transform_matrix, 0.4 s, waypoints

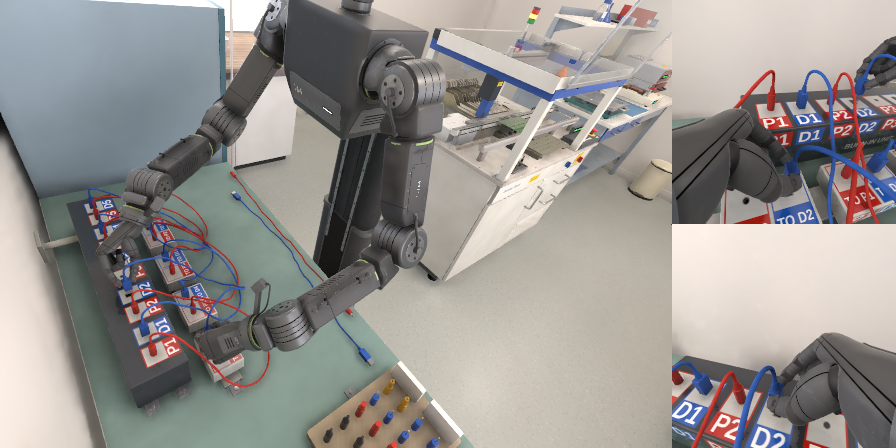R 575 50 129, 3 67 -74, 100 -4 0, 3, tips 13 29 104, 14 51 105, 6 38 53, -8 36 47, -18 35 42. L 478 214 83, 0 -71 -71, -100 -3 4, 5, tips 12 -26 105, 13 -49 106, 5 -38 53, -9 -36 47, -18 -35 43. Base. Camera 611 612 743, -56 -53 -64, -77 61 18
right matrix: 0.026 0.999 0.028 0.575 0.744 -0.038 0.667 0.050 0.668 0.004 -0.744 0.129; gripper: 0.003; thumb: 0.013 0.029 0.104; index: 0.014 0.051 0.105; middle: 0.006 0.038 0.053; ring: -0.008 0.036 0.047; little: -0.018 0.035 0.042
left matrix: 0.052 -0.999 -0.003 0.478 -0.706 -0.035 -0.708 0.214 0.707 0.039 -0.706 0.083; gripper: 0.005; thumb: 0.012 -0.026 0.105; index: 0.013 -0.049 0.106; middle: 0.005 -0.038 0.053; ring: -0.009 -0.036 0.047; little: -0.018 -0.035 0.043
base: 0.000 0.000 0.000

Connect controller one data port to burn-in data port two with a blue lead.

right matrix: 0.038 0.998 0.043 0.576 0.753 -0.058 0.656 0.050 0.657 0.008 -0.754 0.122; gripper: 0.000; thumb: 0.014 0.043 0.099; index: 0.016 0.035 0.099; ring: -0.009 0.036 0.047; little: -0.018 0.036 0.042
left matrix: 0.078 -0.997 -0.003 0.478 -0.694 -0.052 -0.718 0.214 0.716 0.059 -0.696 0.077; gripper: 0.000; thumb: 0.013 -0.035 0.102; index: 0.015 -0.040 0.103; little: -0.018 -0.034 0.044
